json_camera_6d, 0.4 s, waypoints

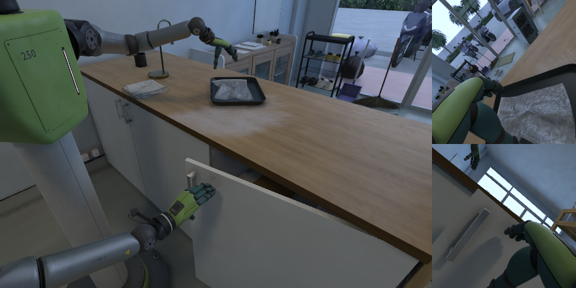R -56 194 788, 53 22 82, 44 -90 -4, 96, tips 15 -12 123, 21 106 124, 4 106 125, -13 107 122, -28 104 102. L 48 -400 1161, 17 74 65, -89 40 -23, 96, tips 15 12 123, 21 -105 124, 4 -106 126, -13 -107 122, -27 -101 104. Camera 1383, 0 -83 -56
{"right": {"position": [-0.056, 0.194, 0.788], "rotation": [-0.731, -0.381, 0.567, 0.435, -0.899, -0.043], "gripper": 0.096, "thumb": [0.015, -0.012, 0.123], "index": [0.021, 0.106, 0.124], "middle": [0.004, 0.106, 0.125], "ring": [-0.013, 0.107, 0.122], "little": [-0.028, 0.104, 0.102]}, "left": {"position": [0.048, -0.400, 1.161], "rotation": [0.435, 0.536, -0.724, -0.885, 0.402, -0.234], "gripper": 0.096, "thumb": [0.015, 0.012, 0.123], "index": [0.021, -0.105, 0.124], "middle": [0.004, -0.106, 0.126], "ring": [-0.013, -0.107, 0.122], "little": [-0.027, -0.101, 0.104]}}

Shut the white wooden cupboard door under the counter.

{"right": {"position": [-0.045, 0.185, 0.802], "rotation": [-0.731, -0.381, 0.567, 0.435, -0.899, -0.043], "gripper": 0.096, "thumb": [0.015, -0.012, 0.123], "index": [0.021, 0.106, 0.124], "middle": [0.004, 0.106, 0.125], "ring": [-0.013, 0.107, 0.122], "little": [-0.028, 0.104, 0.102]}, "left": {"position": [0.048, -0.400, 1.161], "rotation": [0.435, 0.536, -0.724, -0.885, 0.402, -0.234], "gripper": 0.096, "thumb": [0.015, 0.012, 0.123], "index": [0.021, -0.106, 0.125], "middle": [0.004, -0.106, 0.126], "ring": [-0.013, -0.106, 0.121], "little": [-0.028, -0.104, 0.102]}}
